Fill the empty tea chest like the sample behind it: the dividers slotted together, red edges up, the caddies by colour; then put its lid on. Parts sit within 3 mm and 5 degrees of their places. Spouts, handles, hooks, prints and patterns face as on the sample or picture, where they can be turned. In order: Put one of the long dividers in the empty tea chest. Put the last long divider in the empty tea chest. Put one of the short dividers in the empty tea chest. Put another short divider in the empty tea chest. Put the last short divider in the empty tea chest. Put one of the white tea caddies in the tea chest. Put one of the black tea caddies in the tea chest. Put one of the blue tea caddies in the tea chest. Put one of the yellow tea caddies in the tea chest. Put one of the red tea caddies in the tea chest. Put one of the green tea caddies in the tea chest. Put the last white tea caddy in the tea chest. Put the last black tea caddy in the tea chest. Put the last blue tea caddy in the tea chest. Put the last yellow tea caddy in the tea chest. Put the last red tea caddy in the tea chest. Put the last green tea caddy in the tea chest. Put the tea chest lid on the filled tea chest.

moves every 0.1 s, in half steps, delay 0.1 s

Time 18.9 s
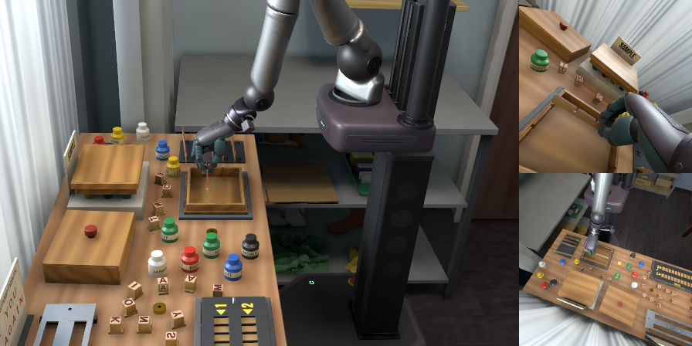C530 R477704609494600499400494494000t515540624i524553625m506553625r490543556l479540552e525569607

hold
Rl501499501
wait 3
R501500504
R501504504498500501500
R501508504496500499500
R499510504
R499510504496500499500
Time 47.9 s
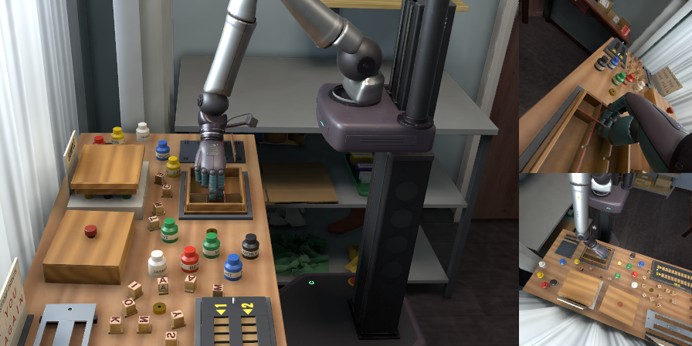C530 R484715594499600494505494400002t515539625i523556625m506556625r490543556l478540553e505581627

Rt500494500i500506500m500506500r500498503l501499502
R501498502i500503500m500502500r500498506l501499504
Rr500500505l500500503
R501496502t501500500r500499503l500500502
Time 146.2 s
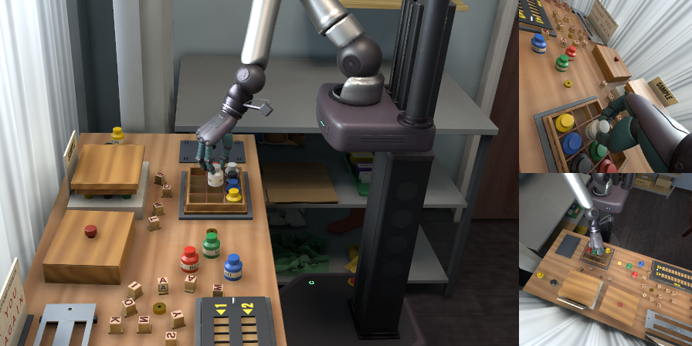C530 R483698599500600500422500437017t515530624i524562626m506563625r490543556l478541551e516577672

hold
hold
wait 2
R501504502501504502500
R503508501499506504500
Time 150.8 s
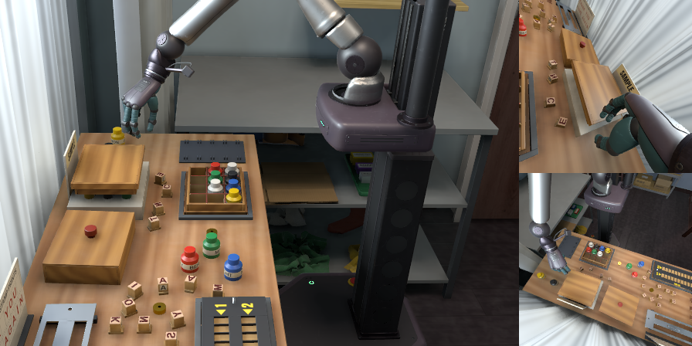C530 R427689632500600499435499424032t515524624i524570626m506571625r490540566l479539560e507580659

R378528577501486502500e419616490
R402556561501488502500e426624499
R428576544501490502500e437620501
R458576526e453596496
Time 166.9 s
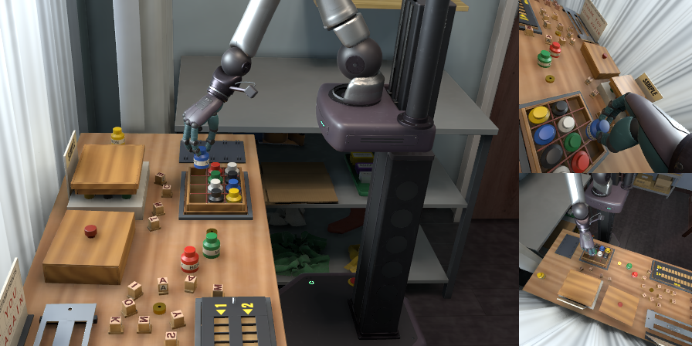C530 R472692614500600500421500439018t515530624i524563626m506563625r490543555l478542550e526564660

R491546538
R499532517
R500516506503502501500t500517494
hold
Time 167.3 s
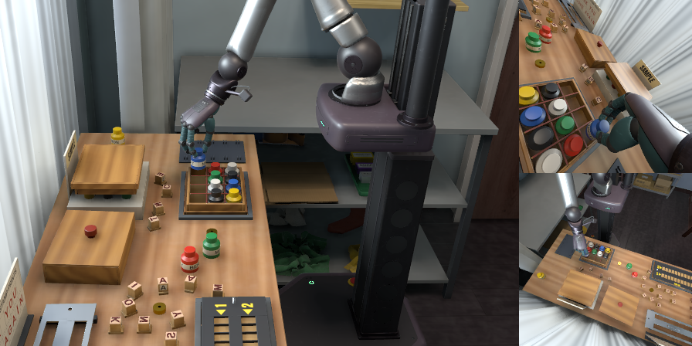C530 R470698621500600500419500441018t515530624i524563626m506563625r490543555l478542550e521567661

hold
R502500499500500500500
hold
hold
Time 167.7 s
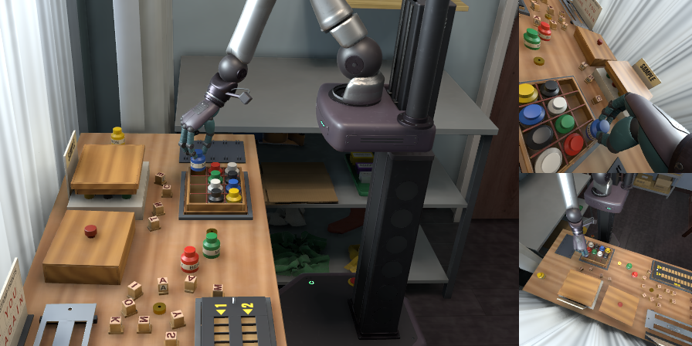C530 R470699621500600500419500441017t515530624i524563625m506563625r490543555l478542550e521567660

R503498501
hold
hold
R503502501496500501500
R504506501
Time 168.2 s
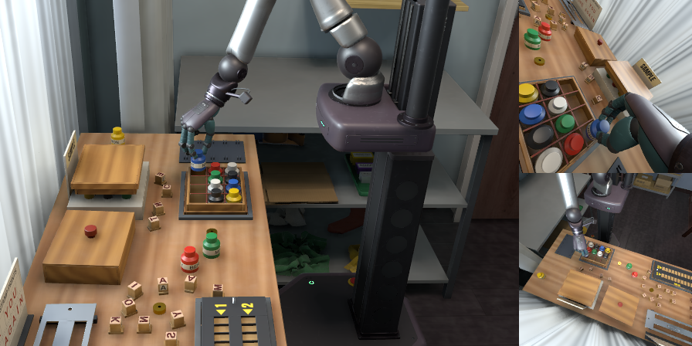C530 R470699621500600500419500441017t515530624i524563625m506563625r490543555l478542550e521567660

R504512501494500502500
R502518499
R502526499
R500532500501500502500
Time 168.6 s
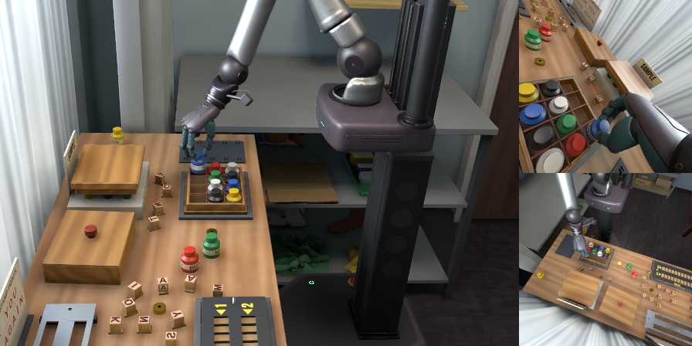C530 R470701621499600498419498441017t515530624i524563625m506563625r490543555l478542550e519569661

R503534501
R503534501
R503530501
R500522500
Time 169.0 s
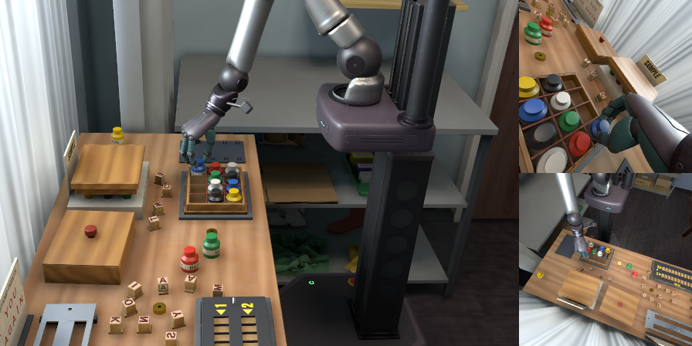C530 R470707621499600498419498441017t515530624i524563625m506563625r490543555l478542550e514572658

hold
hold
hold
R503500501
hold
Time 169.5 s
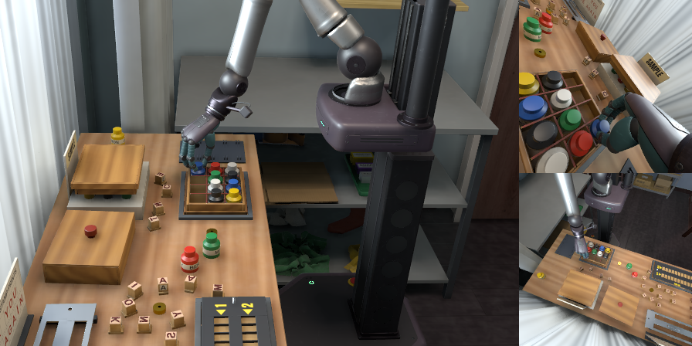C530 R470709621499600498419498441017t515530624i524563625m506563625r490543555l478542550e512574657

hold
Rt501509498i499495499m500496499
Rt501500500i500499500m500499500
Rt500498500i500502500m500502500
Rt500496500i500504500m500504500
Rt500494500i500507500m500507500r500499502l500499501
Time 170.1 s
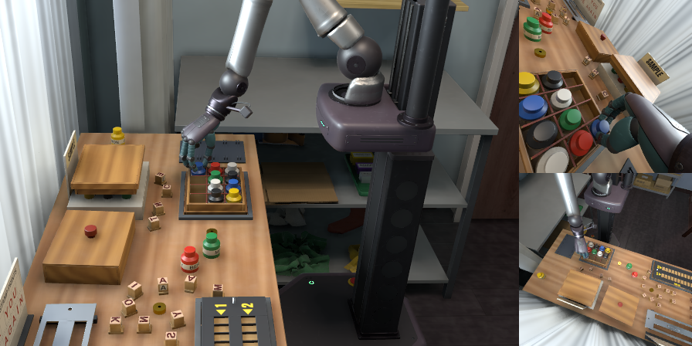C530 R470709621499600498419498441022t515528624i524564626m506565626r490543555l478542550e512574657

Rt500495500r500498506l501498505
Rt500498500m500503500r500499504l500499504
Rr500497504l501498504
R500488500r500498504l500499504
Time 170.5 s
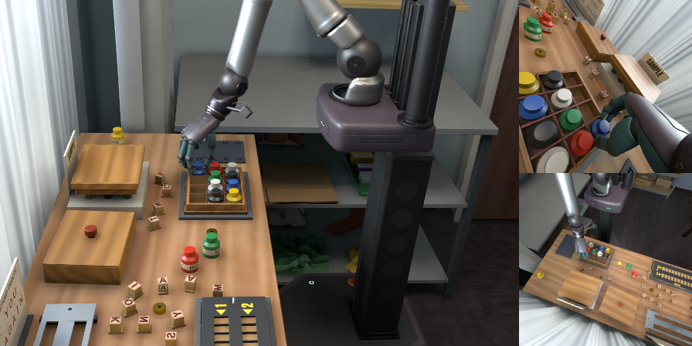C530 R470709621499600498419498441032t515523624i524570626m506571626r490542560l478540555e512574657

R499470503
R482456516500504500500l500501503
R452450541500510500500r500500502l501500502
R420458566499518498500
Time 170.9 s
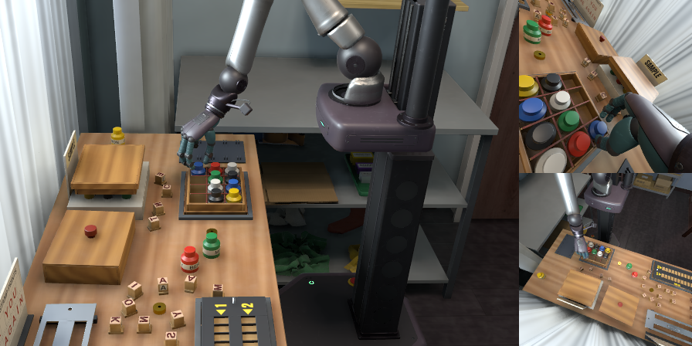C530 R469705622499600498419498442032t515523624i524571626m506571626r490539564l478539559e517571660

R395470586499522498500r500501501
R382484597500524500500r500501501
R377492600500526500500
R377496600502526499500
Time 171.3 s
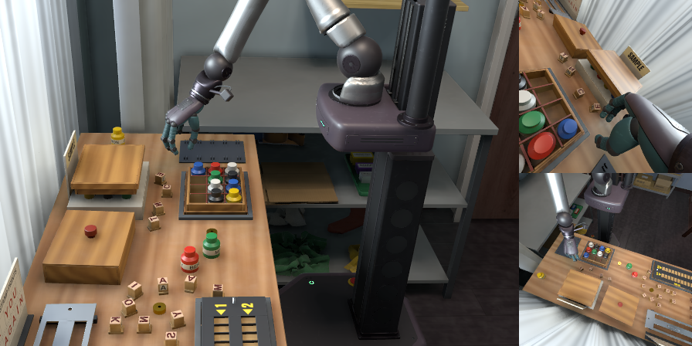C530 R453700634499600498413499451032t515523624i524571626m506571626r490540566l479539560e519577677

R377498600502528499500
R377498600502528499500
R377498600500528500500
R377498600500526500500
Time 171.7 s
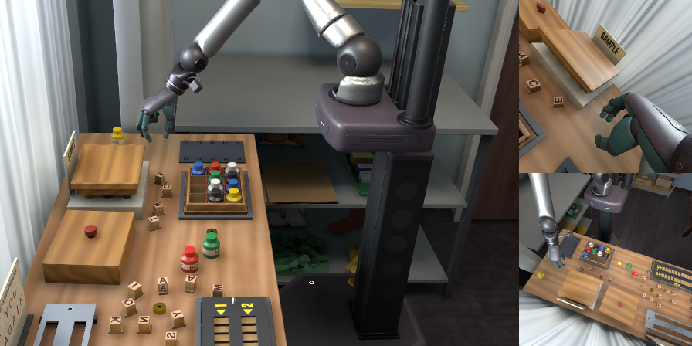C530 R434700649500600499407500464032t515523624i524571626m506571626r490540566l479539560e517590690

R379498600500526500500
R384500596503524501500
R391502587503522501500
R413510570503518501500
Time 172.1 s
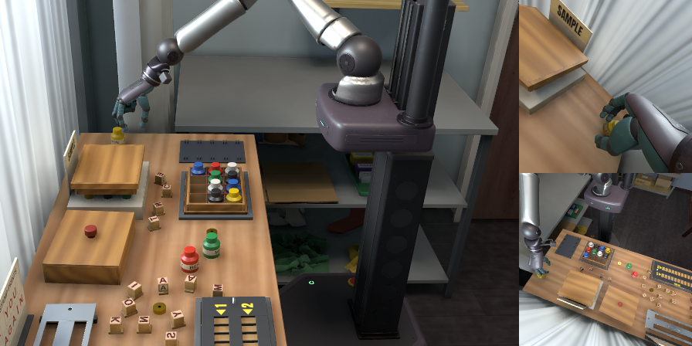C530 R415700664500600499403500476032t515523624i524571626m506571626r490540566l479539560e512602694

R443522546
R470526524
R489518510501504502500e490526501
Re494516502
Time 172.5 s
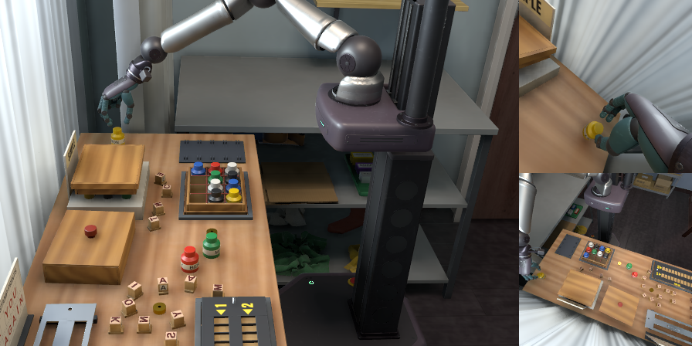C530 R406704671501600500402501483032t515523624i524571626m506571626r490540566l479539560e509609693

hold
hold
hold
hold
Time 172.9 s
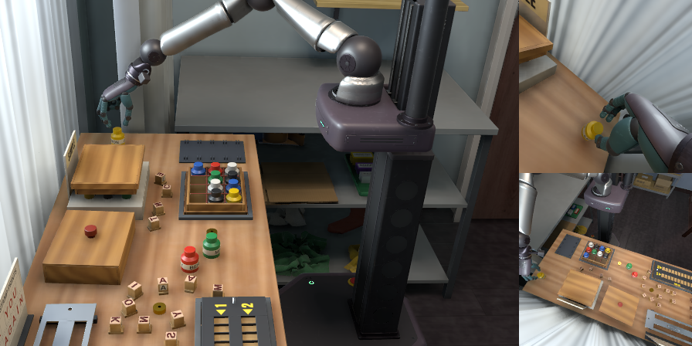C530 R405704672500600500401500484032t515523624i524571626m506571626r490540566l479539560e509610693

hold
hold
R503498497
hold
hold
R501498497
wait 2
R500504500
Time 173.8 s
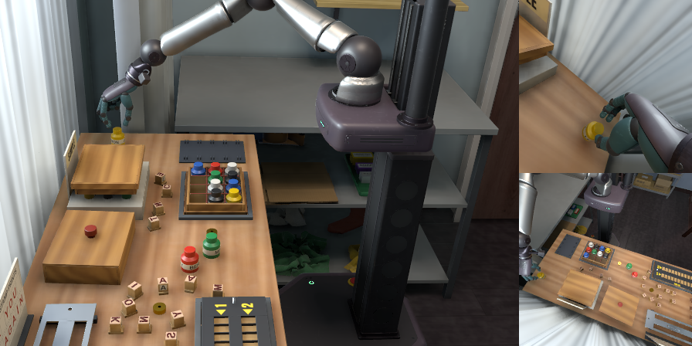C530 R405704671500600500401500484032t515523624i524571626m506571626r490540566l479539560e509610693

R500510500
R500520500
R502526499
R502526499
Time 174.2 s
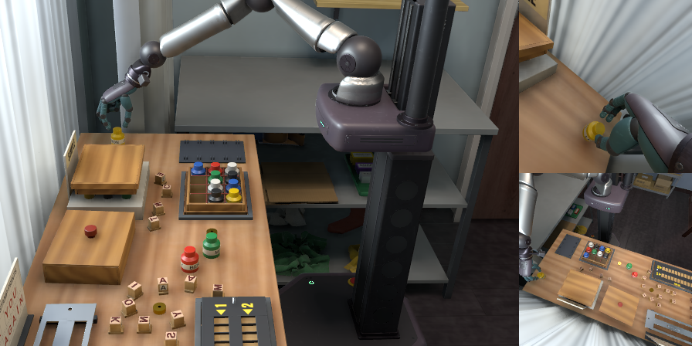C530 R405707671500600500401500483032t515523624i524571626m506571626r490540566l479539560e508611693

R502522499
R503516501
hold
hold
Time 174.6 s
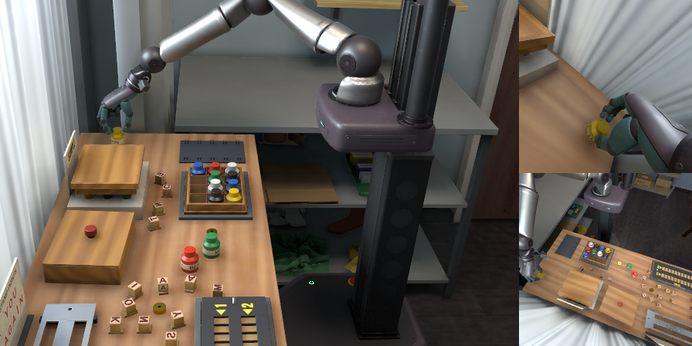C530 R405710671500600500401500483032t515523624i524571626m506571626r490540566l479539560e507613693

R502498499
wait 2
Rt500505500i500493500m501494500
hold
Rt500505500i500493499m500494499
Rt500505500i500493499m500494499
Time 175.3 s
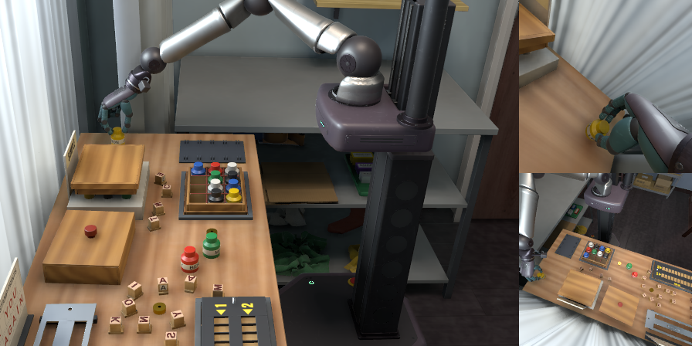C530 R405710671500600500401500483022t515528624i524565626m507566626r490540566l479539560e507613693

Rt500499500i500494500m500494500
Rt500503499i500499500m500499500
Rt501511497i499498499m500497498r500500498l500501498
Rt502519495i499496498m499495497r500500497l500500497
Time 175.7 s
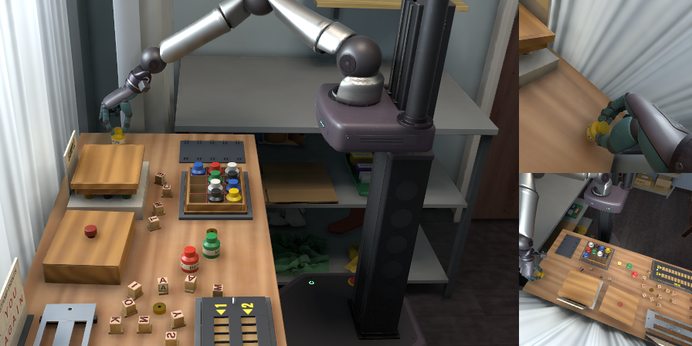C530 R405710671500600500401500483020t515527625i524561626m506563626r490540566l479539560e507613693

Rt502518494i498493497m499493496l501500497
Rt502517495i498490497m500491496r500500497l501500497
R502488499t501516495r500500497
R502472499r500500497l500500498
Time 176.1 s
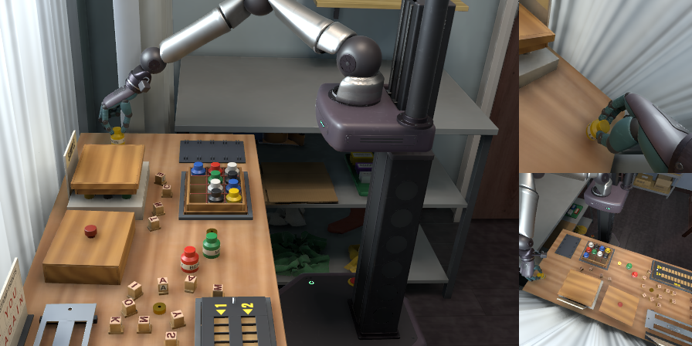C530 R405710671500600500401500483017t515530624i524562625m506563625r490540562l479539556e507613693

R508444493500502500500r500500497l500500498
R520414483500508500500
R538402462500516500500m499491497r500501497l500501498
R563406440500522500500
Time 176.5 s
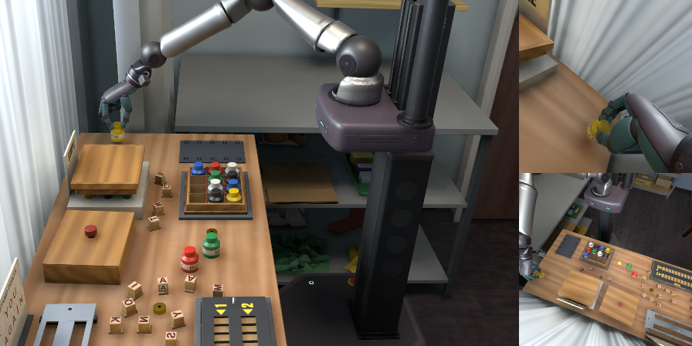C530 R406702670500600500401500485017t515530624i524562626m507563625r491540559l479539553e509603691

R585428418501526497500
R600452405501530497500r499501499l500501499
R604472406499530498500
R600484411500528500500
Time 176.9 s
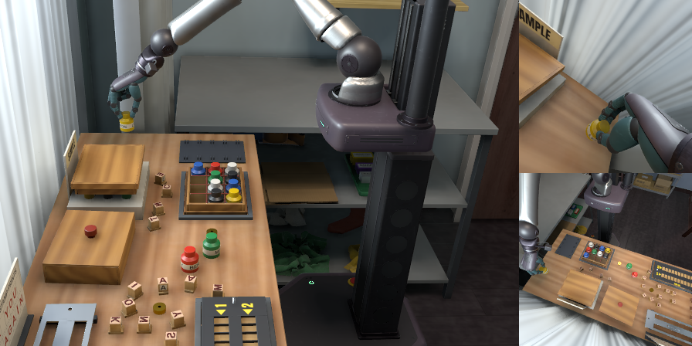C530 R418691658501600500400501499017t515530624i524562626m506563625r490541557l479541552e512579669

R594490419500526500500r500501499l500501499
R587494424500526500500
R586494426500526500500
R585494424500524500500
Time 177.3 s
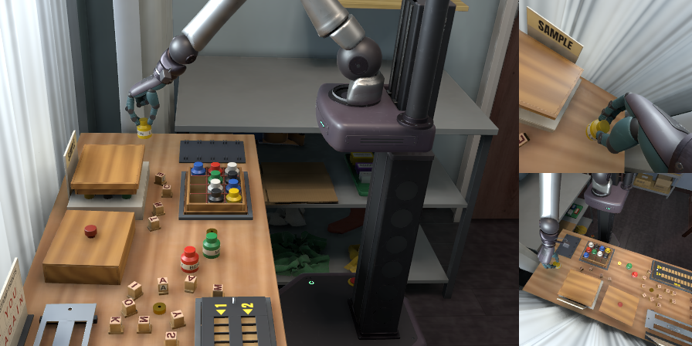C530 R433690645501600500401501512017t515530624i524562626m506563625r490542556l478542551e515569638

R589494419500526500500
R596494413500526500500
R604496404501528502500
R609496400501530502500
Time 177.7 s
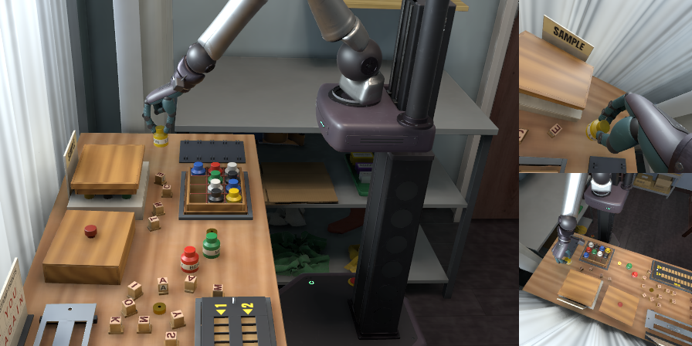C530 R446690633501600499403501526017t515530624i524562626m506563625r490542556l478542551e525567610

R610498398501530502500
R609502400500530500500
R596520413500526500500
R579540431502522499500
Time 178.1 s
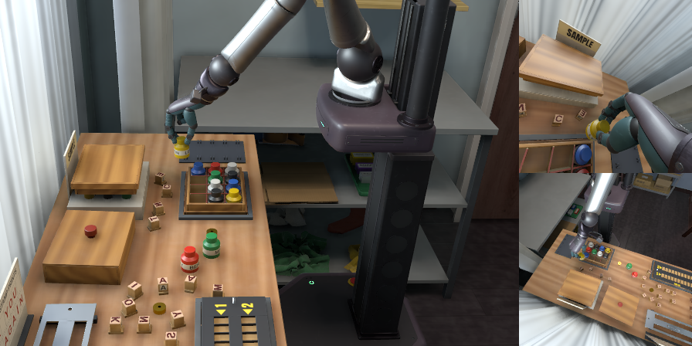C530 R463690617500600500409500541017t515530624i524562626m506563625r490542556l478542551e542569590

R550550454502514499500
R528546476t500516496r500501500
R513532489499504498500
hold
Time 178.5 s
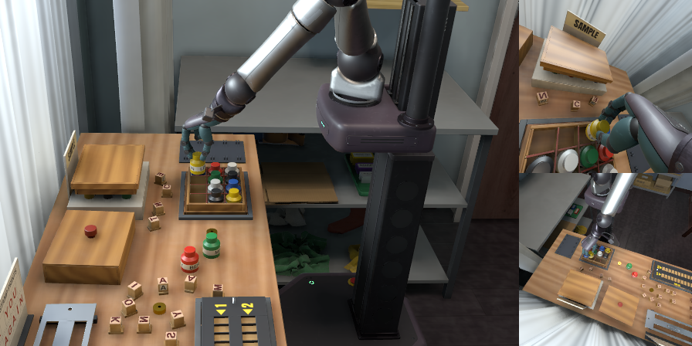C530 R471697610500600501412500548017t515530624i524561626m506563625r490543556l478542551e547576579

hold
hold
hold
hold
hold
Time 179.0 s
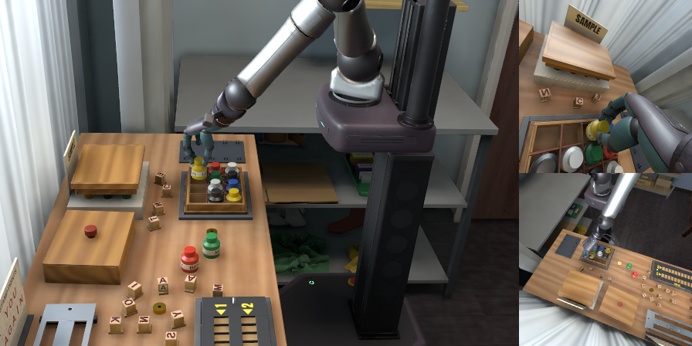C530 R471698609501600500413501549017t514530625i524561625m506563625r490543556l478542551e546577579

R501498504
R500498506
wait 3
R503500501
hold
hold
R500504500499498503500
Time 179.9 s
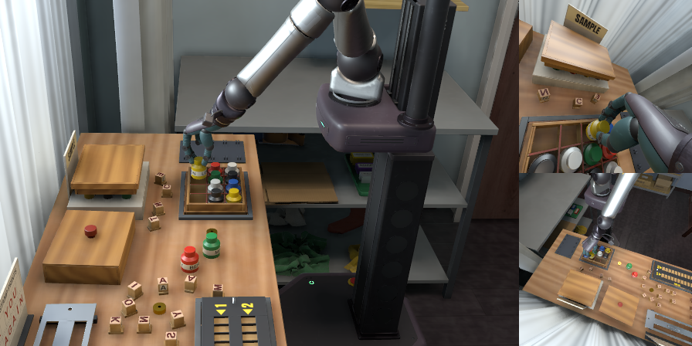C530 R471699610501600500413501549017t514530625i524561625m506563625r490543556l478542551e546577579

R500510500499494503500
R500516500
R501518502498496501500
R501524502
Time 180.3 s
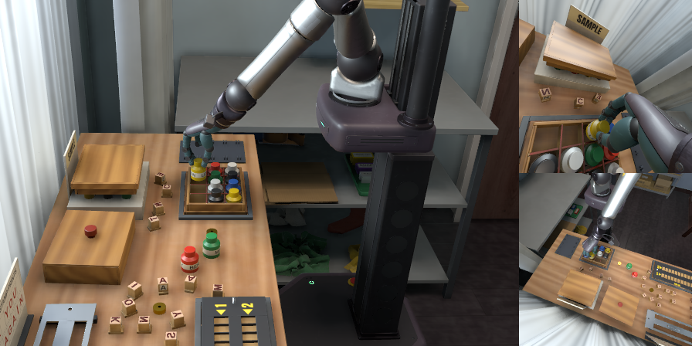C530 R471700609500600500411500546017t514530625i524561625m506563625r490543556l478542551e545579577

R501530502
R501534502
R503536501
R503530501
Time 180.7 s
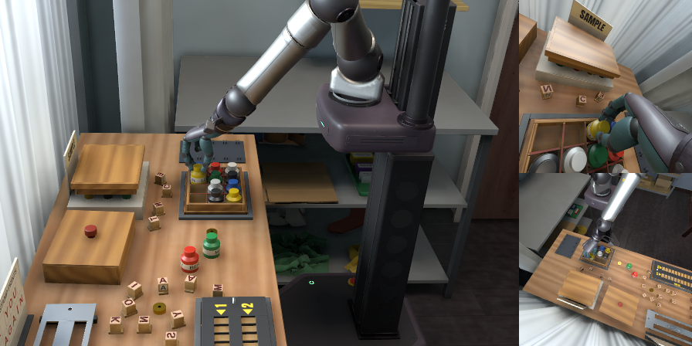C530 R470705609500600499411500546017t514530625i524561625m506563625r490543556l478542551e543584575

R503522501
hold
R501506502
hold
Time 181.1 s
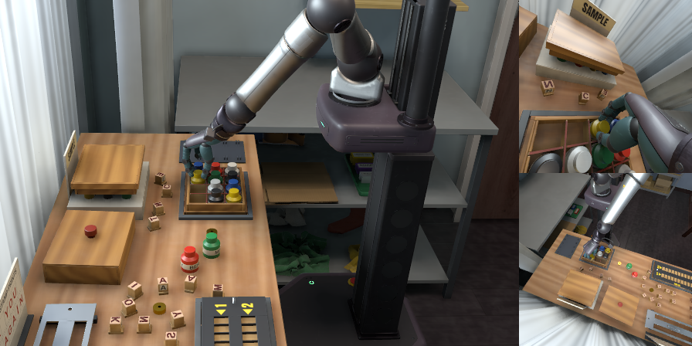C530 R471708609500600499411500546017t514530625i524561625m506563625r490543556l478542551e542586573

hold
Rt502517495
hold
Rt501513497i499494498m500494498
Rt500504499i500498499m500498499
Rt500499500i500501500m500501500
Rt500497500i500503500m500503500
Rt500495500i500505500m500505500
Rt501494500i500509500m500508500r500498504l500498504
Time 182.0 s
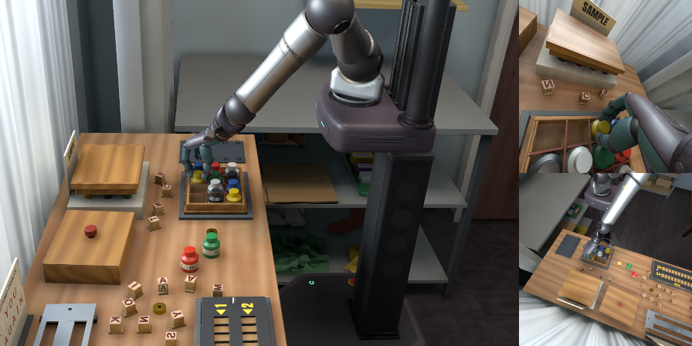C530 R470709609500600499411500546023t514527625i524564625m506565625r490543556l478542551e542587573

Rt501496500i500506500m500504500r500499503l500499503
Rt501499500r500498506l501498505
R503494501r500500504l500500503
R503480501r500500504l500500503
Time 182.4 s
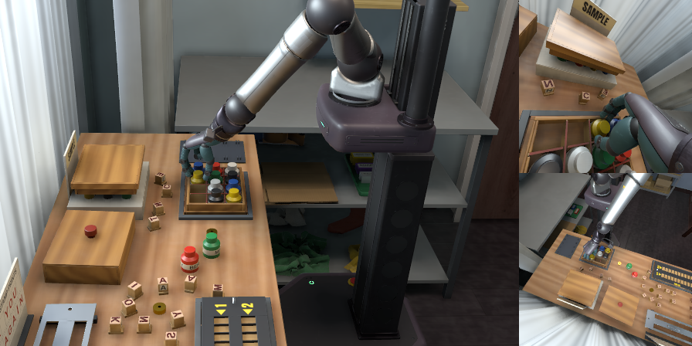C530 R470709609500600499411500546033t515522625i524570625m506570625r490541561l478540555e542587573

R504462492500498500500r500500502l500500502
R504450459500488500500r500500502
R505450418500478500500r500500502l501500501
R505462379500468500500l501500501
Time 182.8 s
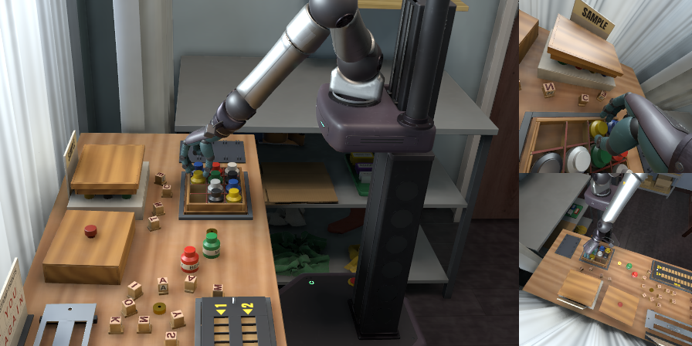C530 R471704607500600499410500544032t515523625i524570625m506570625r490541564l478540558e546581576

R507478357500464500500r500499501
R507490346500460500500r500499501l500499501
R507496344500458500500
R508498342500458500500
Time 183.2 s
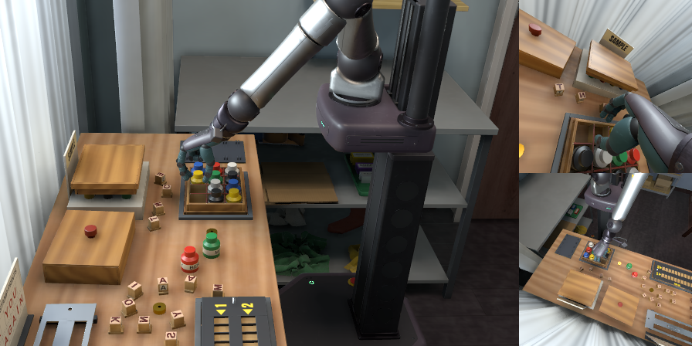C530 R471700585500600499404500526032t515523625i524570625m506570625r490540566l479539559e553579575

R508498342500458500500
R508498342500458500500e504508492
R508498342500458500500e494508494
R507498344501458502500e484510495
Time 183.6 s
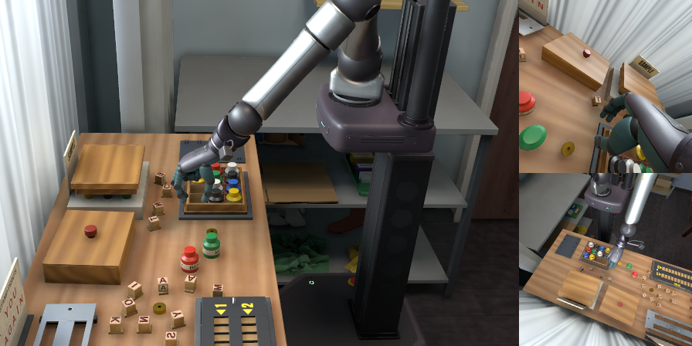C530 R472700561500600500400500504032t515523625i524570625m506570625r490540566l478539559e555580573

R507498344499458503500e477514493
R508500355498462501500e474520491
R507504370498468501500e474524490
R504514408498478501500e479530486
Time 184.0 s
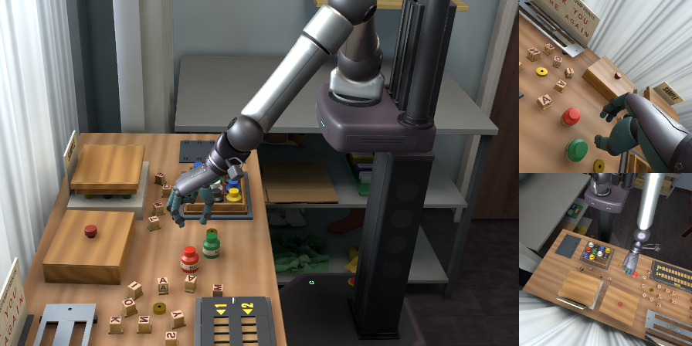C530 R473700537500600500402500483032t515523625i524570625m506570625r490540566l478539559e551583572

R503524444500486500500e486532481
R503522476e493524483
hold
R503504497498498501500
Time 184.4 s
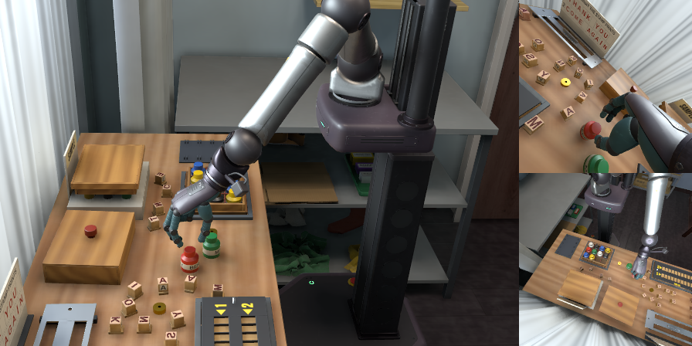C530 R474704528500600501403500475032t515523625i524570625m506570625r490540566l478539559e549586570

R502500499
hold
hold
hold
R499504504
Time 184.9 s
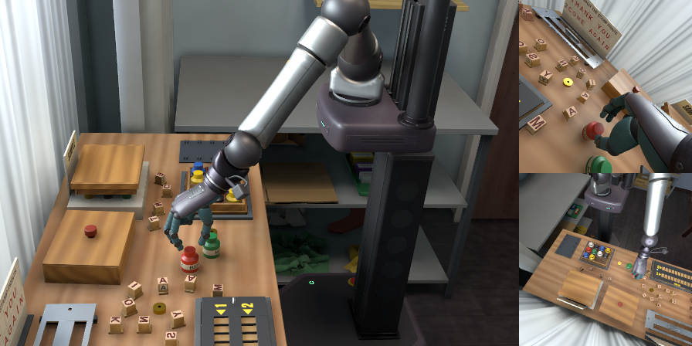C530 R474704527500600500403500474032t515523625i524570625m506570625r490540566l478539559e549586570

R499512504
R499520504
R499526504
R501526504
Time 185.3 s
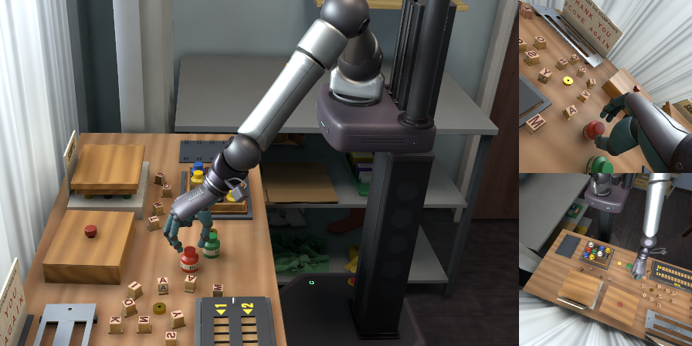C530 R473707528500600500403500474032t515523625i524570625m506570625r490540566l478539559e549588568

R501522504
hold
R503506501
hold
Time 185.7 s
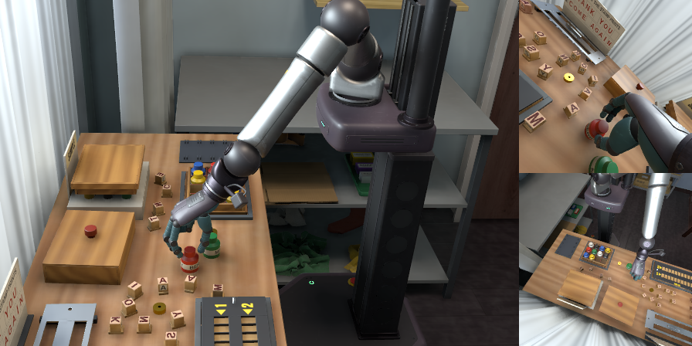C530 R473710528500600500403500474032t515523625i524570625m506570625r490540566l478539559e549591567

R503500501
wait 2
Rt500506500i500495500m500495500
hold
Rt500506500i500495500m500495500
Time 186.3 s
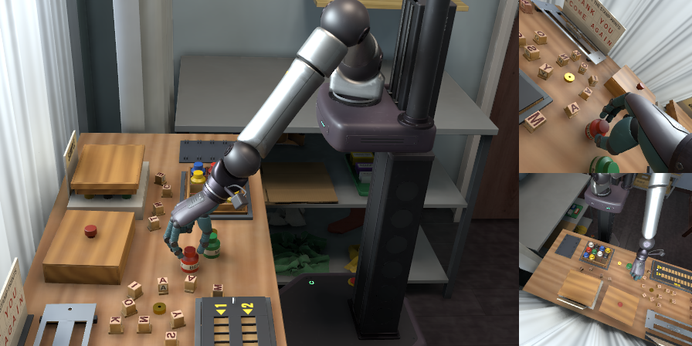C530 R473710528500600500403500474025t515527625i524567625m506567625r490540566l478539559e549591567

Rt500505500i500495500m500495500
Rt500505500i500495500m500495500
Rt500502499i500499499m500499499
Rt501509497i499497499m500497498r500500499l500500499
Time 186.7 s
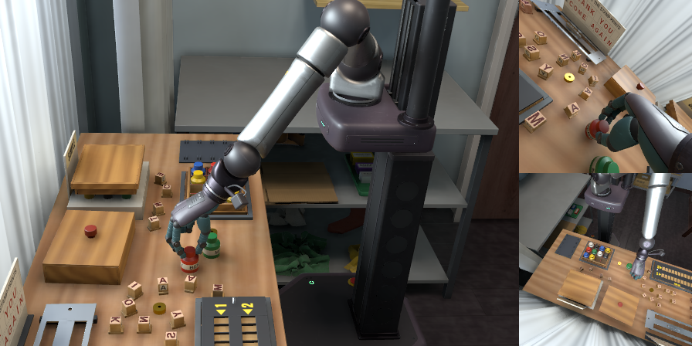C530 R473710528500600500403500474020t515529625i524564626m506564626r490540566l478539559e549591567

Rt501516495i499494498m500494497r500500497l501500497
Rt501519494i499492498m500492497
Rt501517495i499491497r500500497l501501497
Rm500491497r500500497
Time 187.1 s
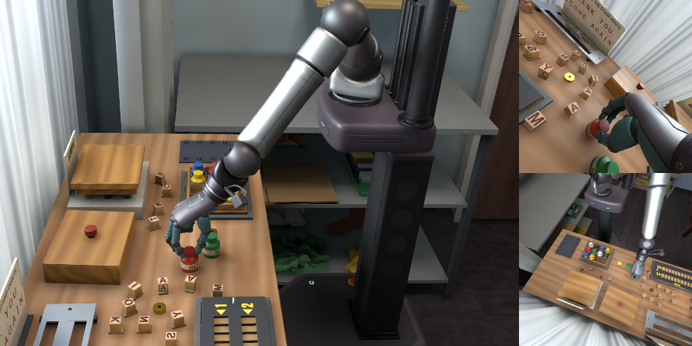C530 R473710528500600500403500474018t515531624i524564625m506564625r490540563l479539556e549591567

Rr500500497l500500498
R501488502r500500497l500500498
R501472502
R500450515500498500500r500501497l500501498
